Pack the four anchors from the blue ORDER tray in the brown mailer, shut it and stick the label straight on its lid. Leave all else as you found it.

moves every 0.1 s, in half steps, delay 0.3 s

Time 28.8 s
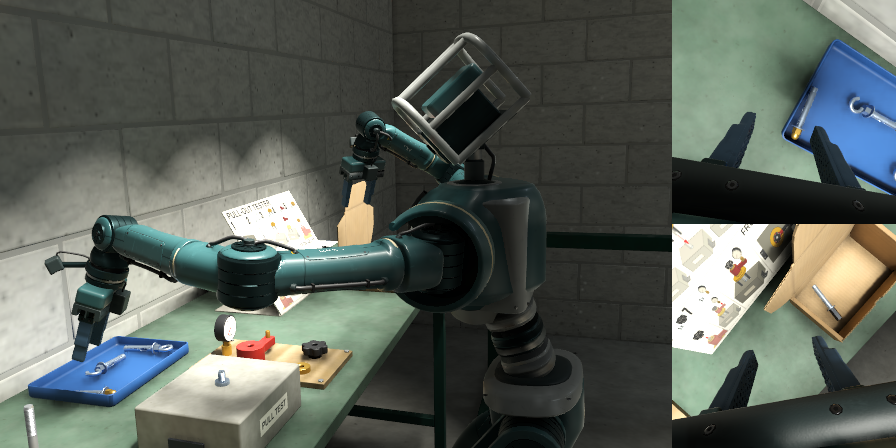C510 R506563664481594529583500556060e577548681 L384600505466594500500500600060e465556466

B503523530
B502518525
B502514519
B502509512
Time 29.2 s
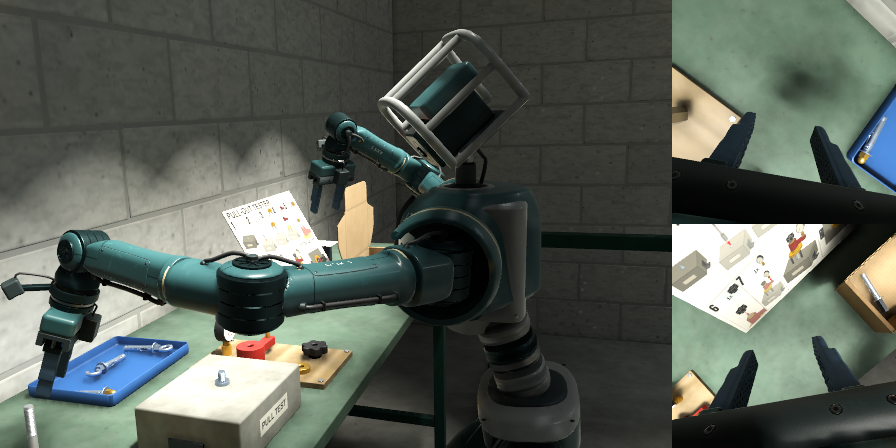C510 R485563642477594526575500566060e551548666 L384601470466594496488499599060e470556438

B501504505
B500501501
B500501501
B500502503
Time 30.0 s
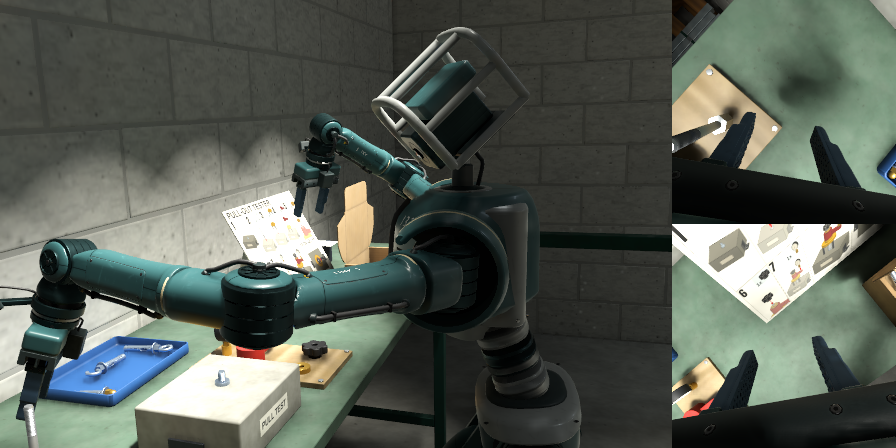C510 R478563634476594525572500570060e543548661 L386601457466594495483500599060e473556429

B501506508
B501507509
L500500500 B501508510
B501508511
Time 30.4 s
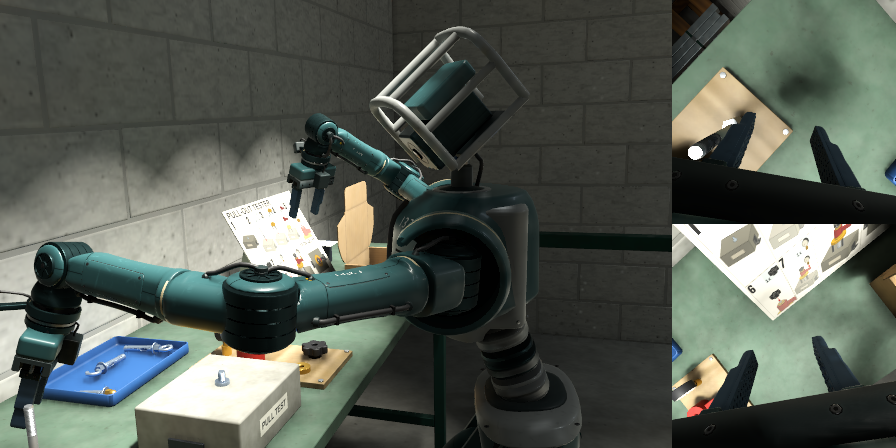C510 R475563630475594524570500571060e539548658 L387600451466594494481500598060e474556425

B501509512
R501496495500502500500 B501509513
B501510514
R504494491 B501511515
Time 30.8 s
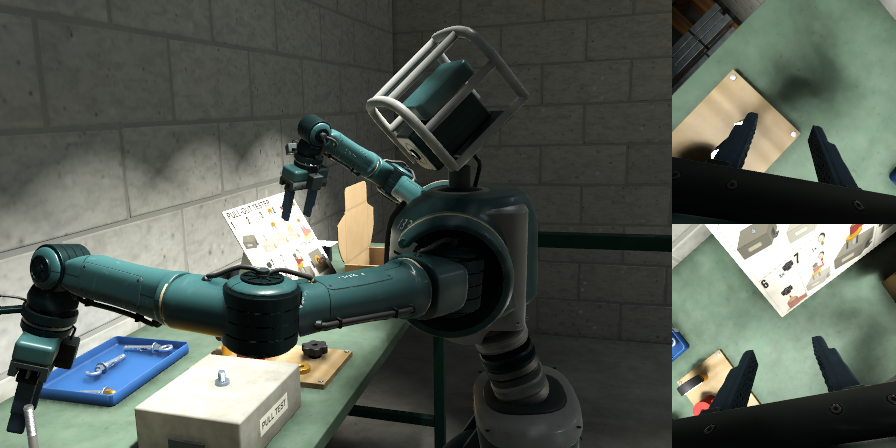C510 R470564625475594523568500573060e534548654 L387600448466594494479498598054e474556420

R505492488 L503500482500500500500 B500498497
L507500468500500500509
hold
hold
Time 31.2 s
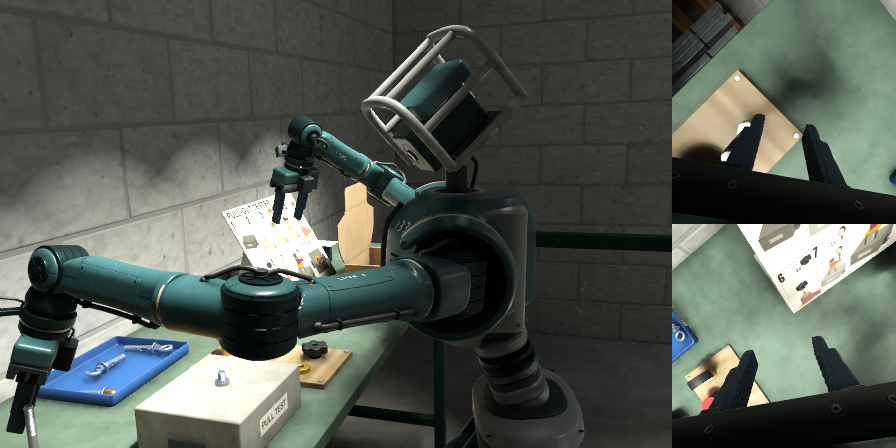C510 R467563620475594523567500574060e530547651 L387600448466594494477498597050e474556419

hold
hold
hold
hold
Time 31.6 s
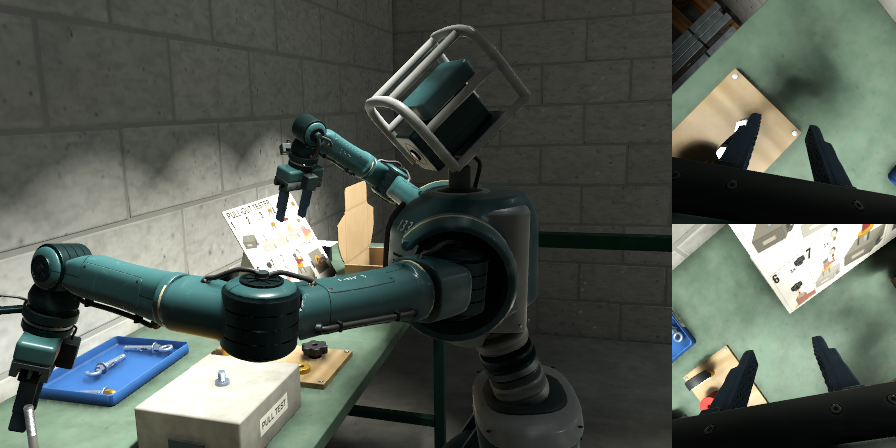C510 R469563621475594523568500574060e531548652 L387600448466594495479497598049e474556419

hold
hold
L499502498500500500500
hold
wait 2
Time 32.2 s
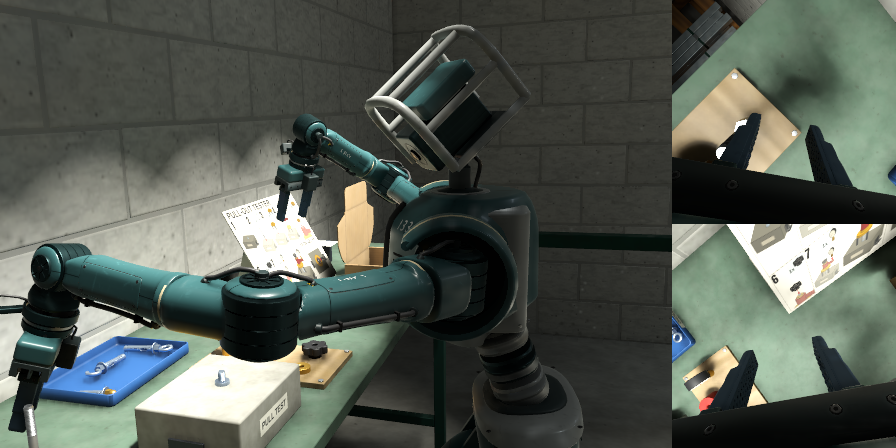C510 R469563622475594523568500574060e531548652 L387600448466594495478498598050e474556420

hold
R489506493500498500500 L499498510500500500510
R473512486500496500500e490486494 L496494525500502500500
R453522474501494502500e479474487 L491490552500506500500
R433530465501490502500e459482482 L489492573501508502500
R419538457501488502500e441490474 L488498590501516502500
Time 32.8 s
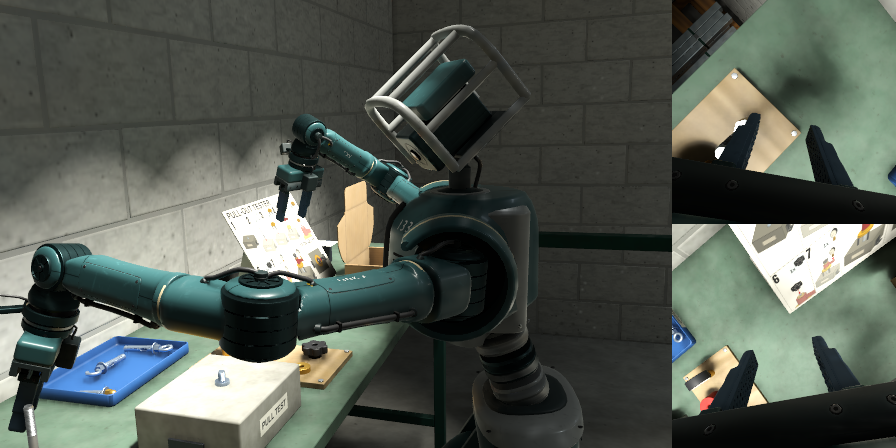C510 R467564620475594523567500574060e530546652 L387600450466594495479498598056e473556421

R412544452501486502500 L490506598499522503500
R411542450502486503500 L491508605499524503500
R411542450502486503500 L491506605499524503500
R411544450502484503500 L493508603500524504500
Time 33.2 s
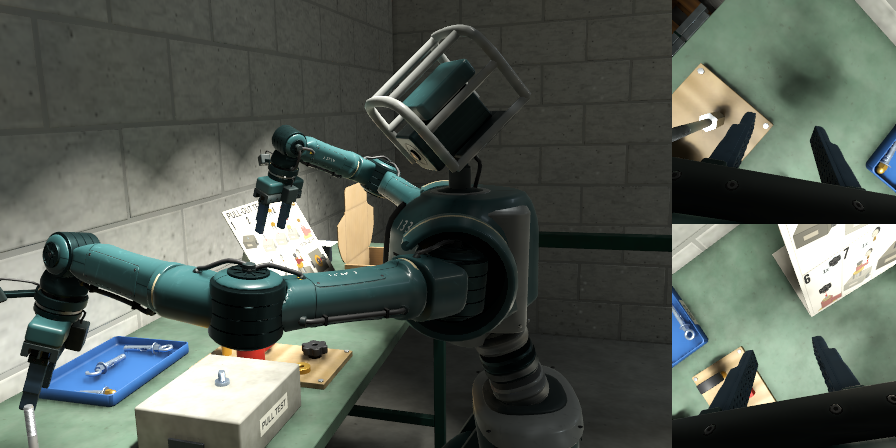C510 R452571612472594521561500579060e518543646 L384599467465594498488497599060e467555430

R409544451500484504500 L493508603500524504500
R408542449500486504500 L490508603499524503500
R411542450502486503500 L492508602499524503500
R411542450502486503500 L493508595500522504500
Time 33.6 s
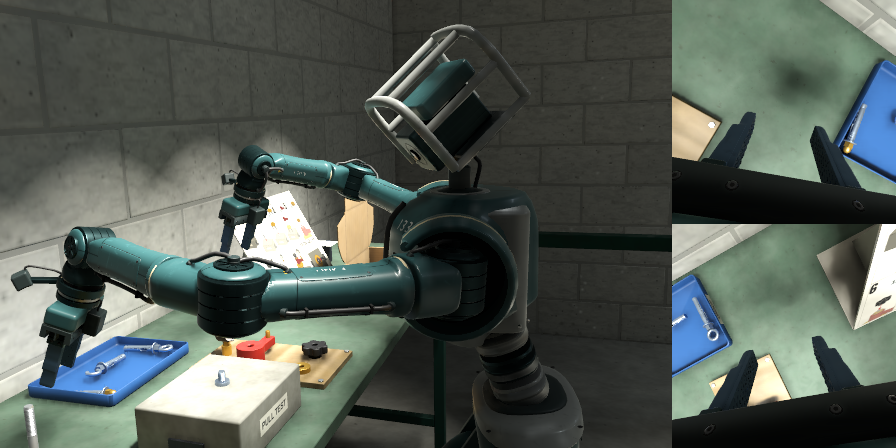C510 R435580602469593520553500585060e507545639 L383600487463593504504498600060e463556440

R411542450500486504500 L494506582500520504500
R410542448500486504500 L496504560499514503500
R411540450502486503500 L498502536498508501500
R415538453502486503500 L497500515
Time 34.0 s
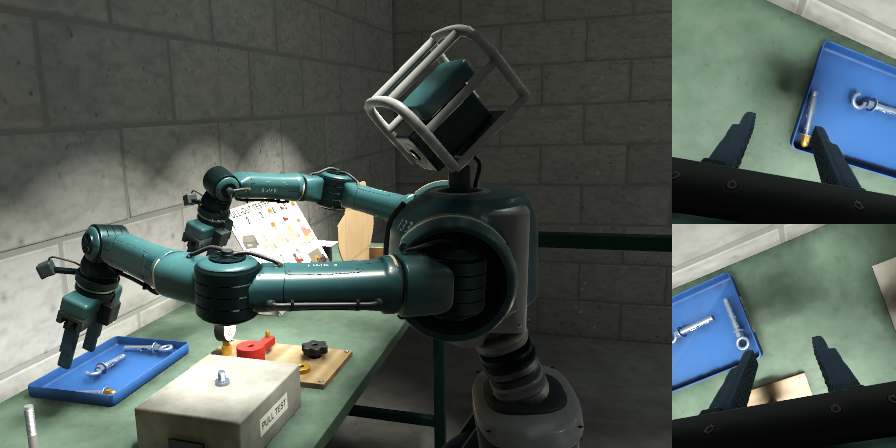C510 R412590590465592516543500590060e490549623 L381602511462592511524499597060e459557459

R424534456500486504500
R445524469499490503500 L500500500
R467516482501494502500
R484508493
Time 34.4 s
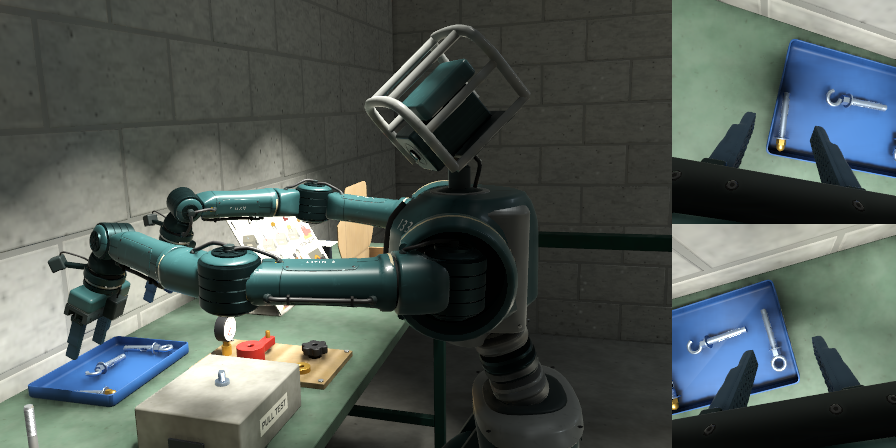C510 R393599579462592513533500594060e480554604 L380602518462592512529500596060e459557464

hold
R499500498
hold
hold
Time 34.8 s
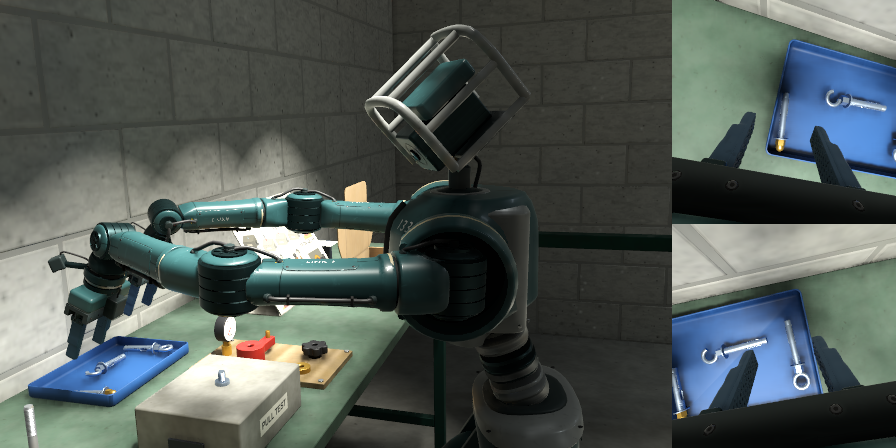C510 R387602576461591512529500596060e478555597 L380602518461591512529500596060e459557464

hold
hold
L499500498
hold
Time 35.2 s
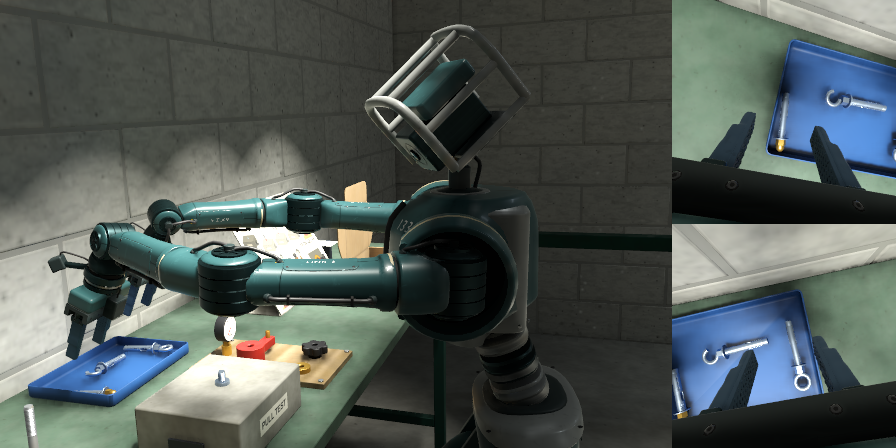C510 R387602575461591512529500596060e478555597 L380602518461591512529500596060e459557464

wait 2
R501506502500500500497 L501506502500500500496
R503516501500500500489 L502516503500500500486
R505528501 L503528505
R506536503500500500491 L503536505501500502487
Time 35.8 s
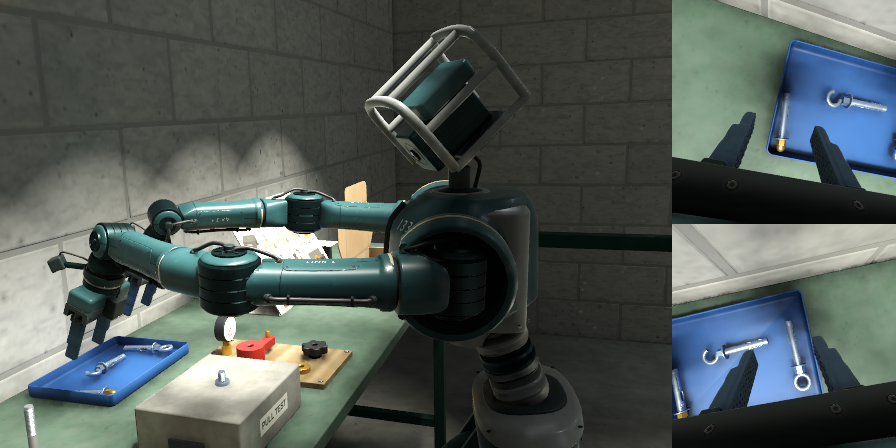C510 R387603575461591512529500596057e478556598 L380603518461591512529500596057e459557464

R506542503 L504540507501498502500
R505544501500500500491 L505542509502498499487
R507542500 L503540510
R506540503500500500497 L504538507500498500495
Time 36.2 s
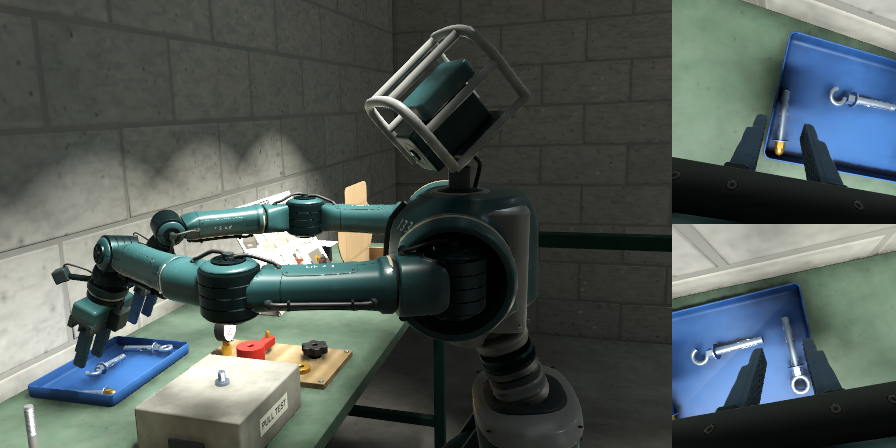C510 R389610576461591512529500596040e478559600 L381610519461591512529500596035e459561463

R505530501 L503530505
R503518501 L502518503
R503510501 L501508502
hold
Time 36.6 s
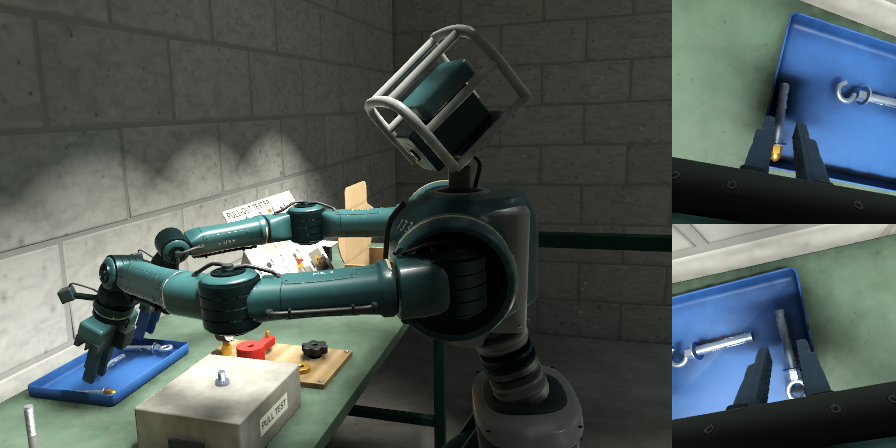C510 R390619576461591512529500596028e479563602 L382618521461591512528499596021e459565464

L500500500
hold
R499500498 L500502500
R499508498 L501508502
R498518497 L500514504
R499524498 L499518503
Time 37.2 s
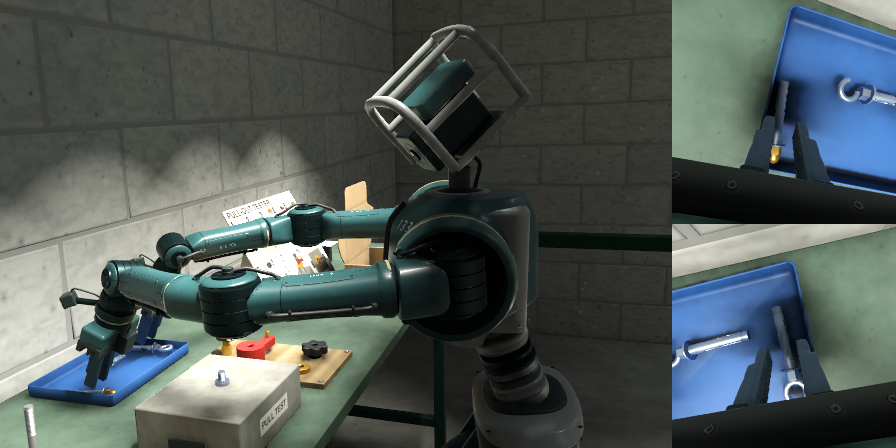C510 R390620576461591512529500596028e479564602 L382619521461591512528499596021e459566464

R500524500 L501516502
R500520500 L502510503
R500516500 L503506505
L501504506
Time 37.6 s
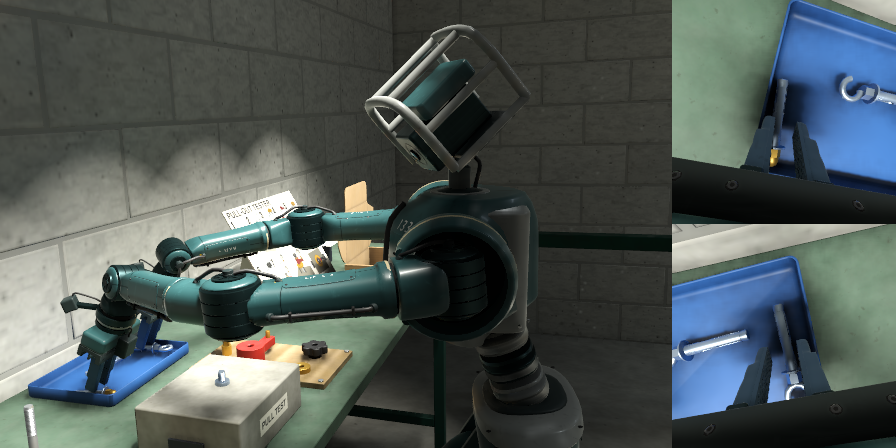C510 R390624576461591512529500596028e479566601 L382622522461591512528500596021e459567465

R500502500 L501502506
L501506502
L499510498
L499514498
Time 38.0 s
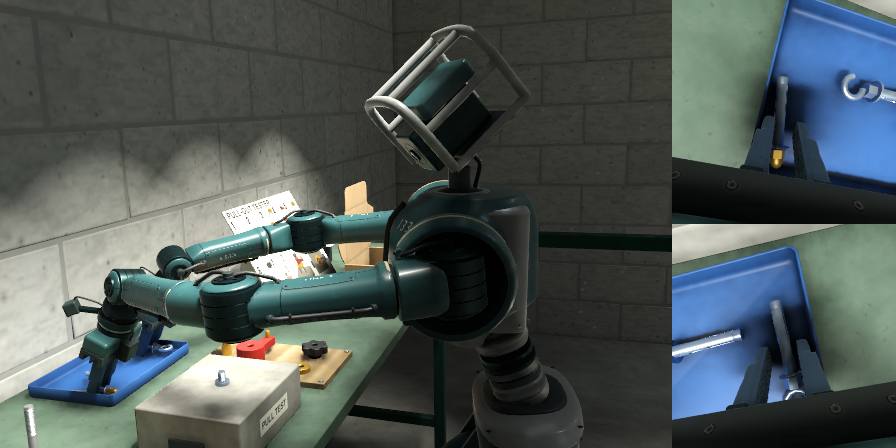C510 R390627576461591512529500596028e479567601 L382624523461591512528500596021e459568466

L499512498
hold
hold
R500500500500500500472 L499502498500500500479
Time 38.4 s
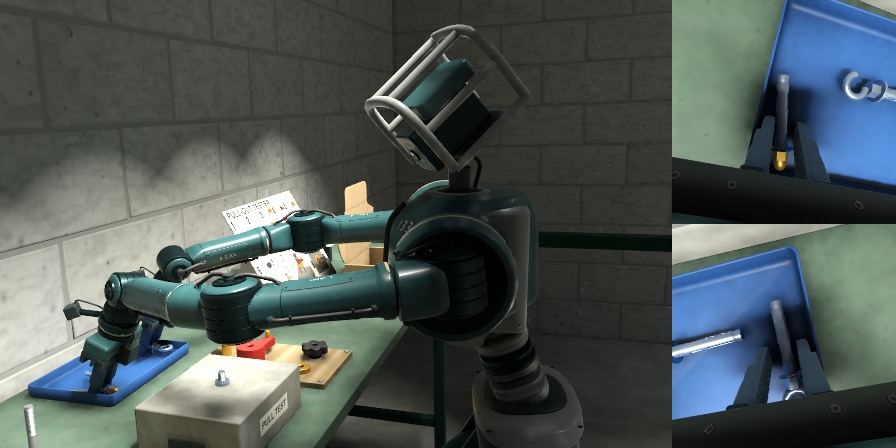C510 R390627576461591512529500596028e479567601 L382626523461591512528499596021e459569466

hold
hold
hold
hold
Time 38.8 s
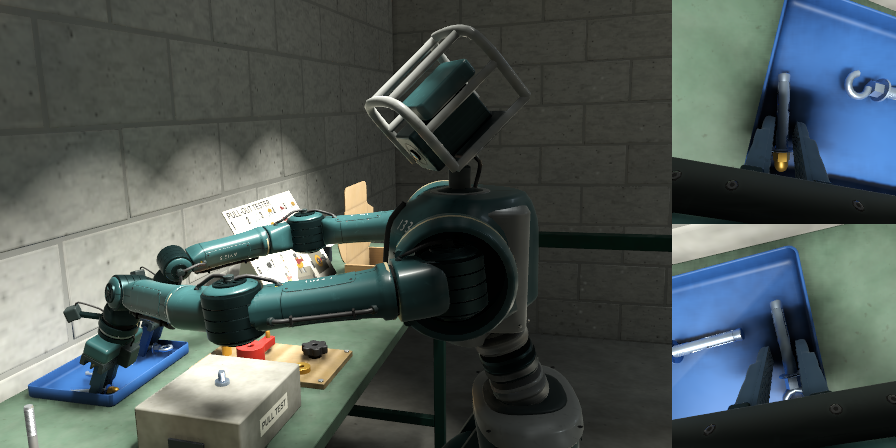C510 R390627576461591512529500596017e479567601 L382626523461591512528500596012e459569466

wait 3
R498488501 L500490500
R501472502 L500474500
R515452510 L503448498
R533444520 L508426493500500500500
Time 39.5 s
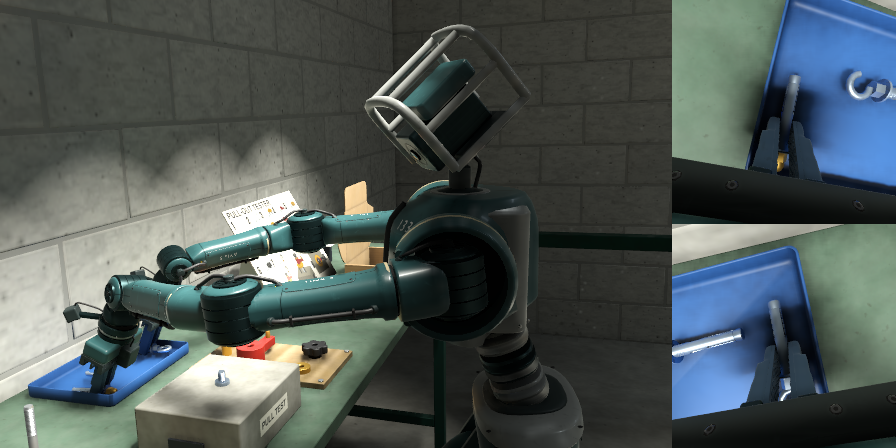C510 R390627576461591512529500596012e479567601 L382626523461591512528500596011e459569466

R557458539501500497500e532468579 L514412485499500498500
R578478554 L523408475498500497500
R586488561501502497500 L527408471498498497500
R589490562502502496500 L527408471498498497500
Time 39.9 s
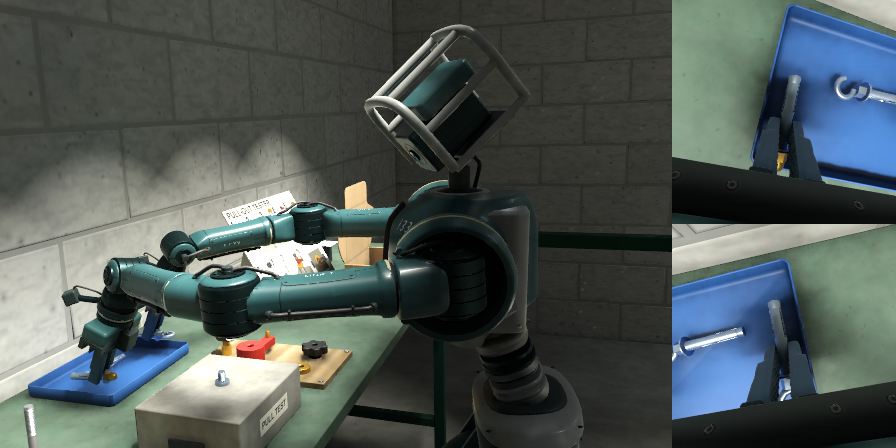C510 R395616579461591512529500596012e483561612 L383614521461591512528499596011e459561462

R588488560 L527408471
R588488560502502496500 L527408471500500496500
R588488560 L527408471500498496500
R588488560502500496500 L527410471498498497500
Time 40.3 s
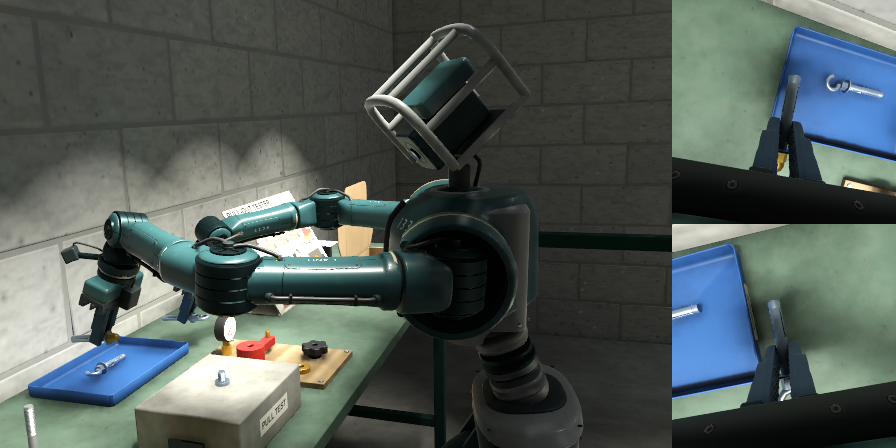C510 R414613592462591514530498595012e496558632 L389593515463592510527500596011e460551454

R586488561502500496500 L526416473498500497500
R586488561 L521428476498500497500
R586490564501502497500 L513448483
R584490565501502495500 L508468491
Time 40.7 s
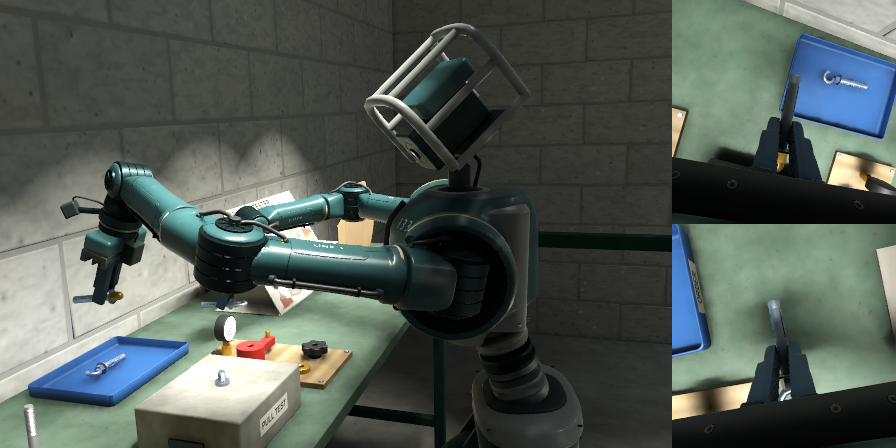C510 R431610604463592516530496595012e509557643 L394575510465593510526499597011e462544451

R582490566 L504486495
R581490568
R581490568502500499500
R580490569503502498500
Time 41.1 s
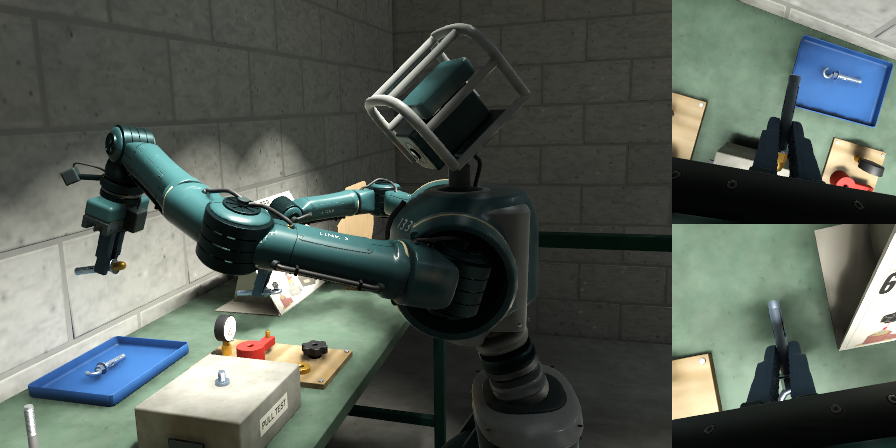C510 R452607620465592517531494595012e535558654 L398563506467594509525500597011e464538449

R576490571502502496500
R574492572
R575492574501500497500e599518484
R575492574e590524480 Le503496501
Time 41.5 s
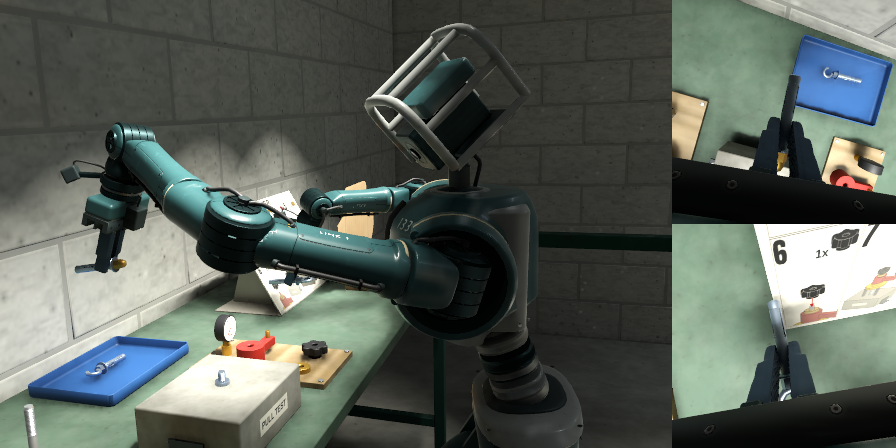C510 R469605635466592519532492595012e558560657 L398563506467594509525500597011e464538449

R574492575503502498500e583522475
R572492576e576516472
R572492576e568514470
R572492576502500496500e557512471
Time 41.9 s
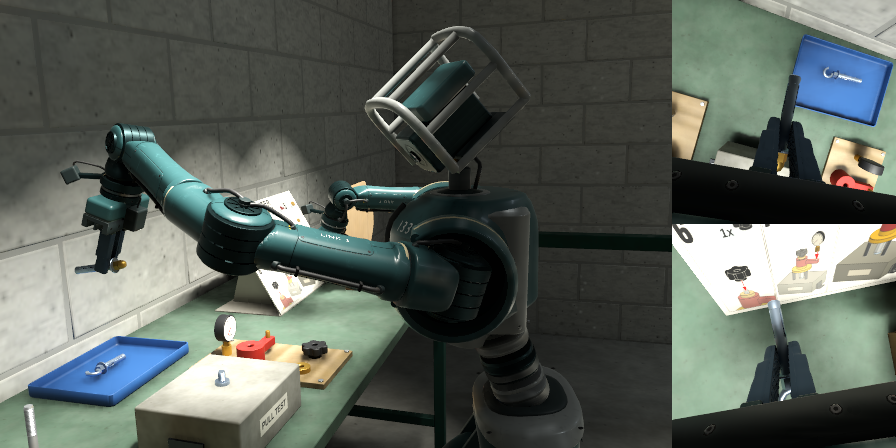C510 R486603652468592520532491594012e579564652 L397563506467594509525500597011e464537449

R570494577e547514473
R568494581502502499500
R563496584503502498500
R558498589
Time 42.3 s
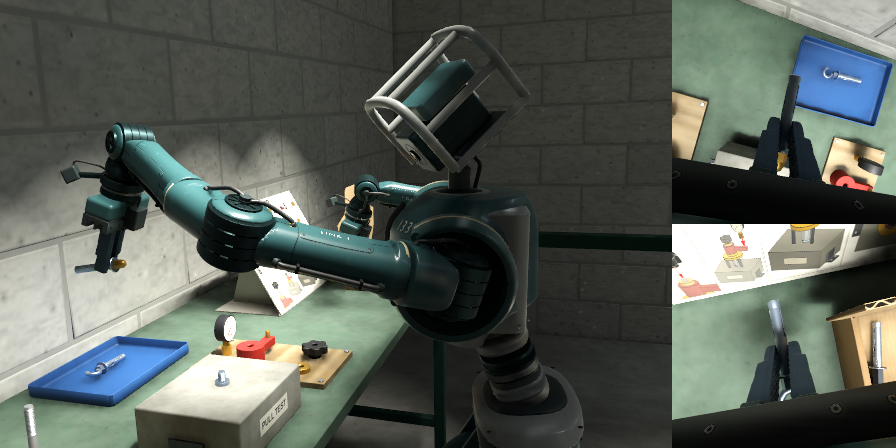C510 R502601669470593522532488594012e593567646 L398563506467594509525500597011e464537449

R549500592503502498500e503502498
R537504596e491506505
R522506594503502498500e475496517 L501498502
R513506585e470490520
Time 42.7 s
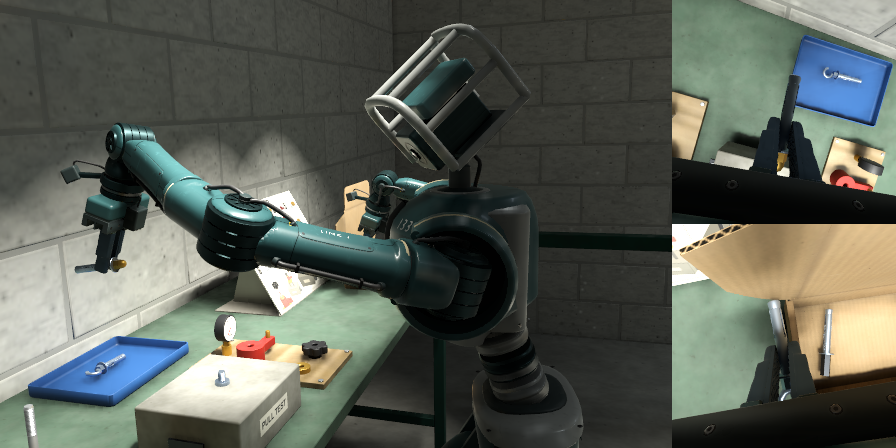C510 R516600688471593523532487594012e597568643 L397563506467594509525500597011e464538449

R507506560e474498515
R502502536
R500500516
R498500504502500499500
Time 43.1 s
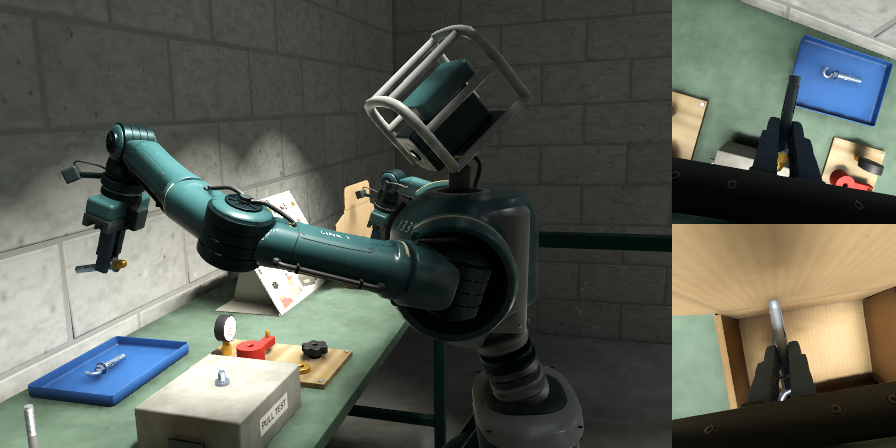C510 R521602707472593524533486593012e591567646 L398563506467594509525500597011e464537449

hold
hold
hold
hold
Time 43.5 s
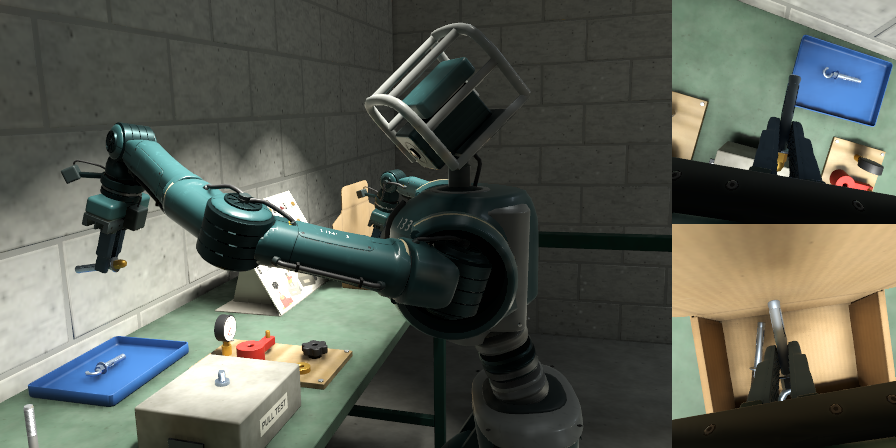C510 R521602711472593525533485593012e590567647 L398563506467594509525500597011e464537449

R498510501
R498526501500502500500
R500548500500506500500
R500568500500508500500
R500574500500508500500
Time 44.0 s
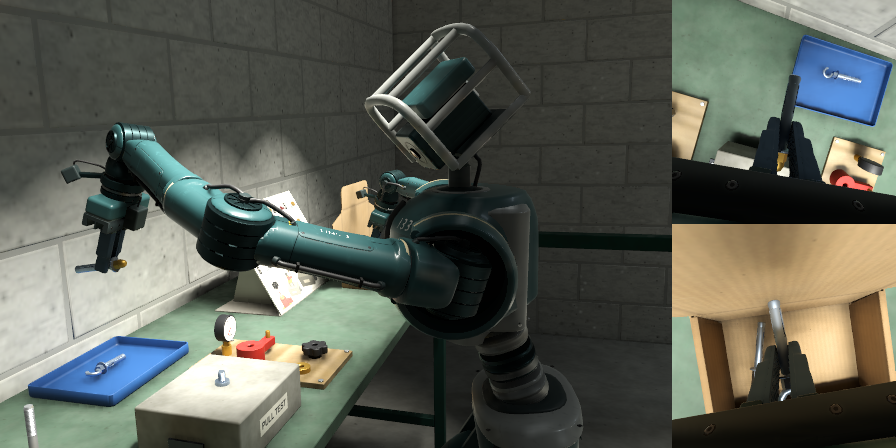C510 R521604711472593525533484593012e590567647 L398563506467594509525500597011e464537449

R500570500501506502500e502510499
R500552500501504502500e500510500
R502530499500502500515e498506501
R502512499
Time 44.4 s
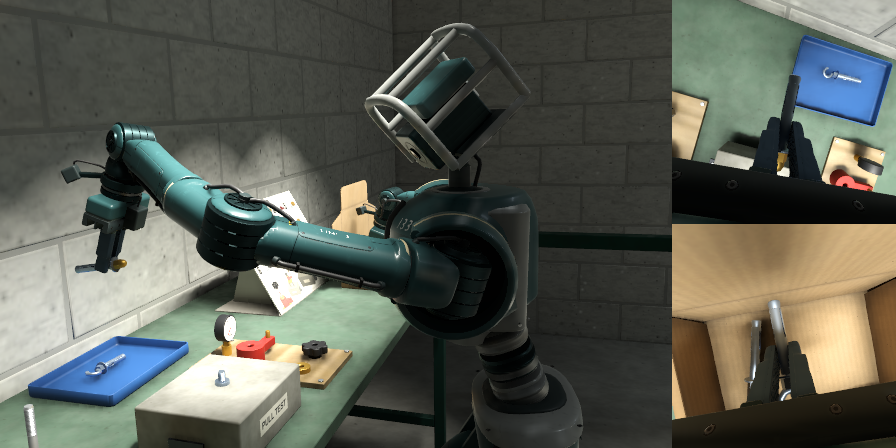C510 R521619711474593527538485591012e591568646 L398563506467594509525500597011e464537449

hold
hold
hold
R500500500
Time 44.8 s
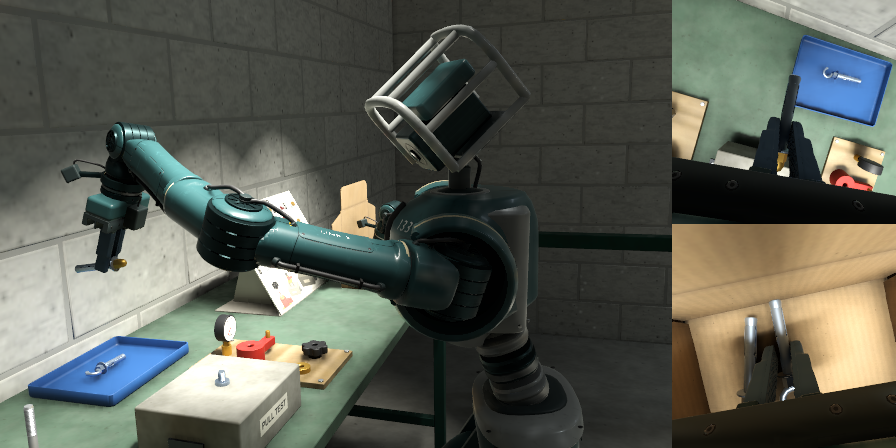C510 R521625711474593527540485590025e591568646 L398563506467594509525500597011e464537449

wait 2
R502488499
R502470499
R505442497
R507422492500500500504
R501416469498504501500e510500494
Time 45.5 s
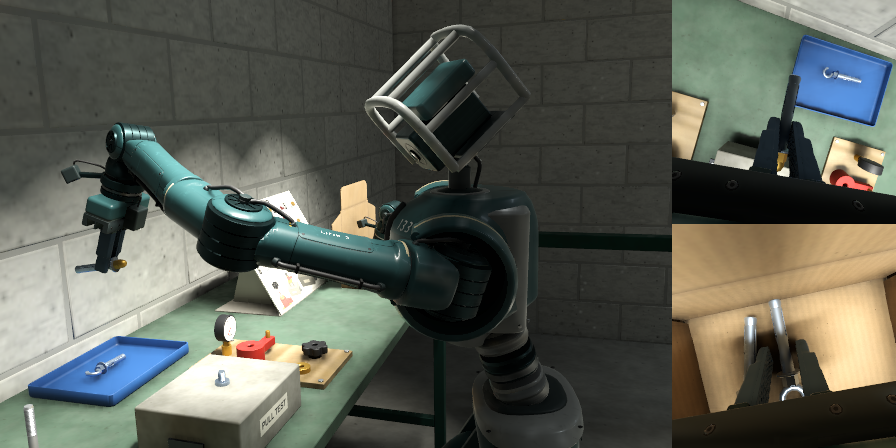C510 R521623710474593527540484591027e592568646 L398563506467594509525500597011e464537449

R491424445497508502507e512502493
R482446421497512502500e514498492
R474470404494514501506e513504490
R467480399495516503500
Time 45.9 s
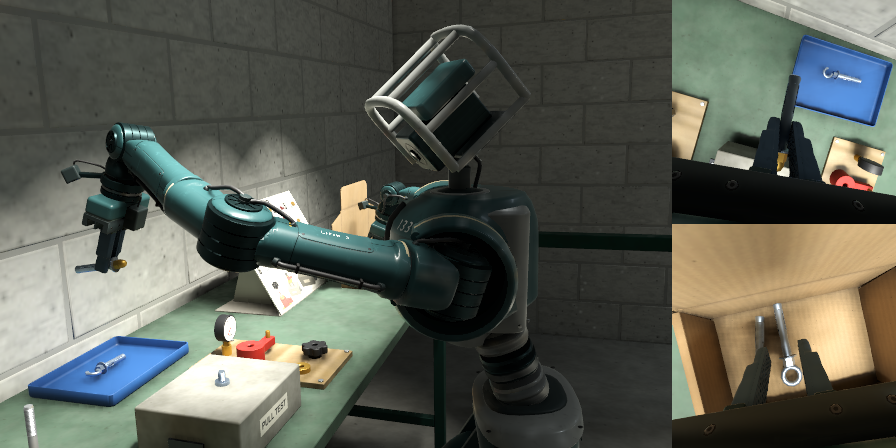C510 R522608707474593527541485590031e594567645 L398563506467594509525500597011e464538449

R461484400495516503505
R453486403492514502500
R441484407493514504504e465496523
R434484414495516503500e445494532
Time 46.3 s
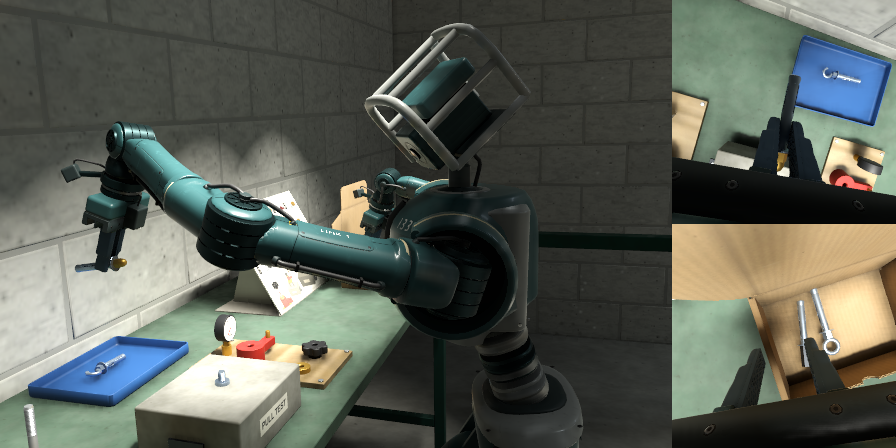C510 R516599688475593528550488586044e596567643 L398562506467594509525500597011e464537449

R428484419495514503500
R420486426495514503500
R417488433494514501505
R416488435494514501500
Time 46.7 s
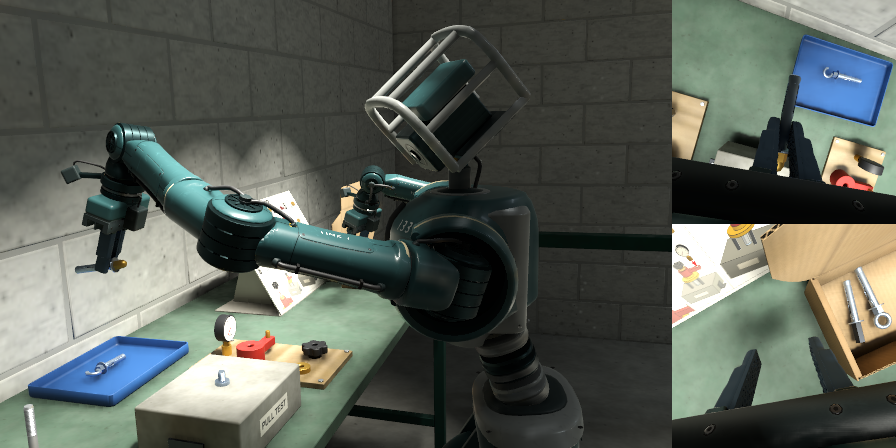C510 R502595665476593527561493579053e585565650 L398563506467594509525500597011e464538449

R415486438495514503500
R418486443498512504500
R427488450498510504500
R448492463497508502500
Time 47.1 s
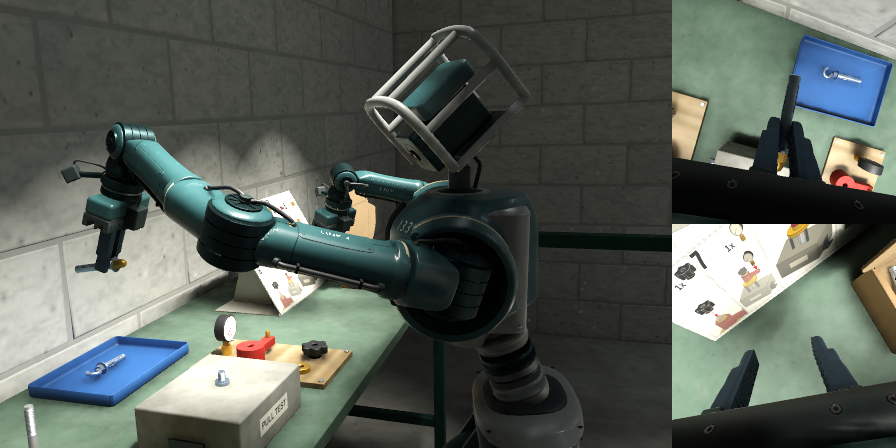C510 R484593650477594526570497572058e563560656 L398563506467594509525500597011e464538449

R468496477498506501503
R485498490
hold
R500500500
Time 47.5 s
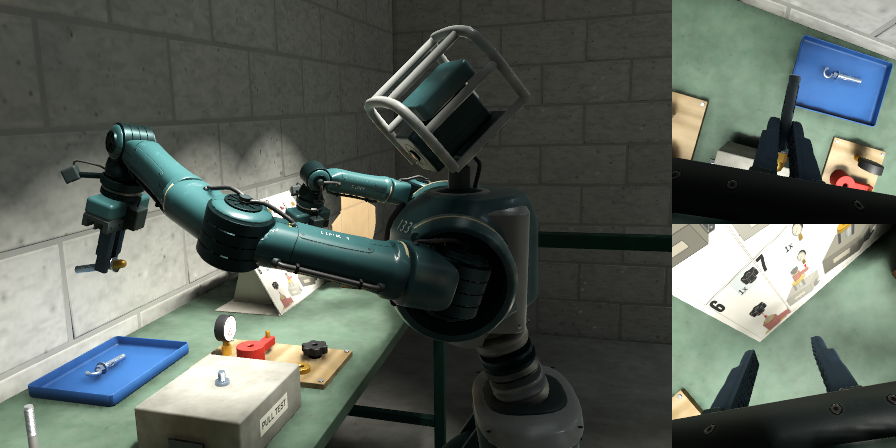C510 R470591640478594526575500566058e547558656 L398563506467594509525500597011e464538449

hold
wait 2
B500501503
B500504513
B499508526
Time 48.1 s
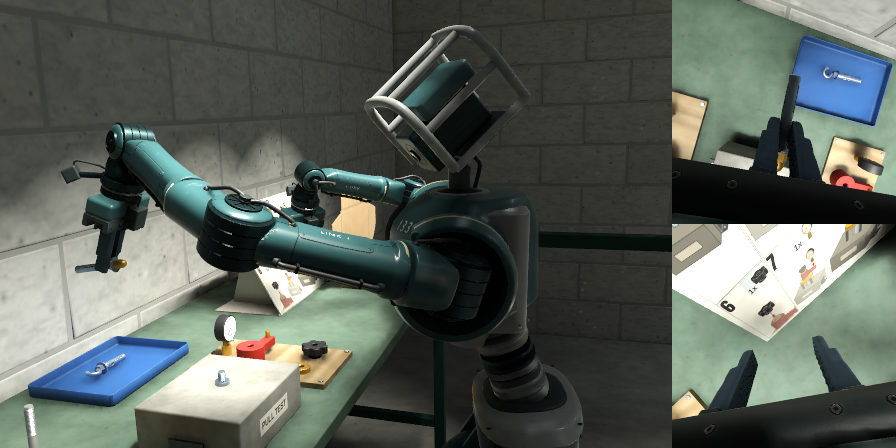C510 R469590640477594526575500566061e547558656 L398563506467594509525500597011e464538449

L500500496 B498512539
R501498497 B498515551
B498517560
B497520567
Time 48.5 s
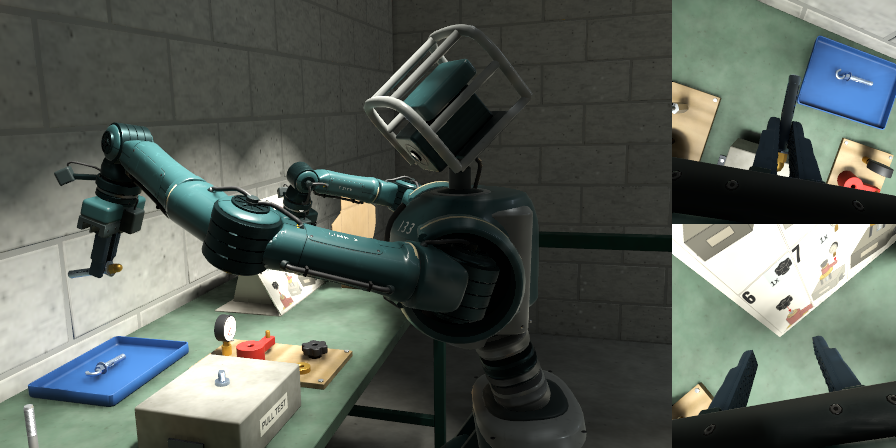C510 R460591630476594524570500571061e537558652 L399563491466594506518500598011e469538439

B496521571
B496522573
B497521572
B497520569
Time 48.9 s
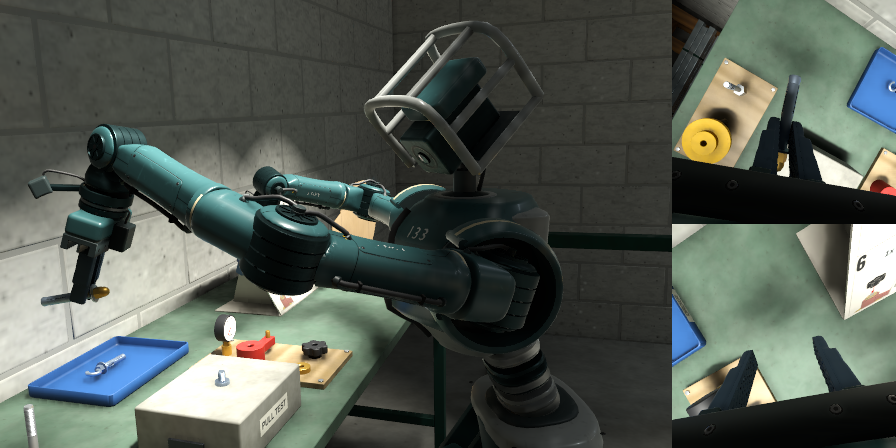C510 R440590599471594519554500584061e511558637 L409563451466594500498500600011e488538415

B497518562
B498516554
B499512543
B499509531
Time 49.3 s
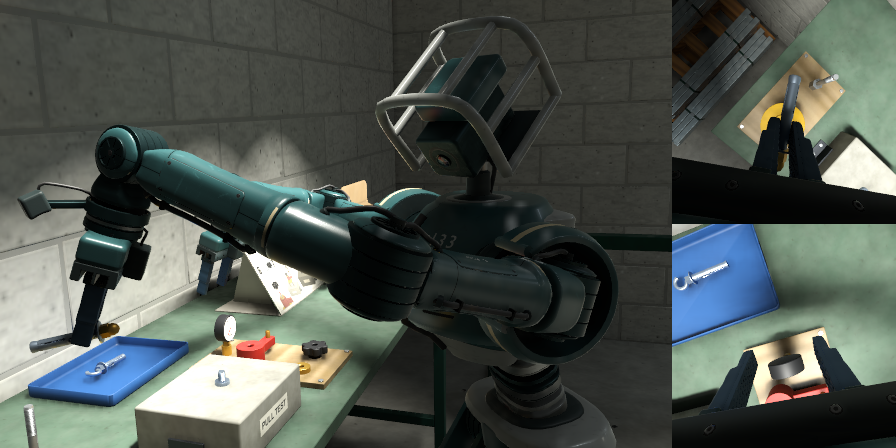C510 R427590564468594512535500594061e488558615 L427563412466594493477499597011e512538393

B499505518
hold
hold
hold
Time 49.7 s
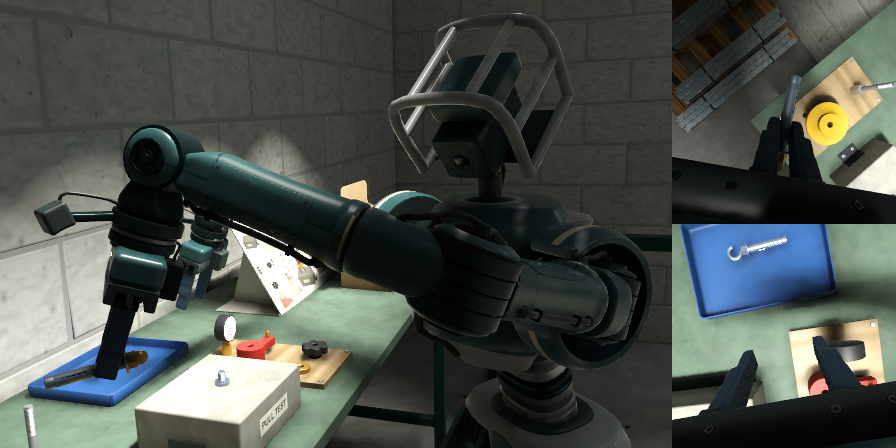C510 R423590546467594509526500597061e479558603 L439563395467594489467499594011e526538385

hold
hold
hold
hold
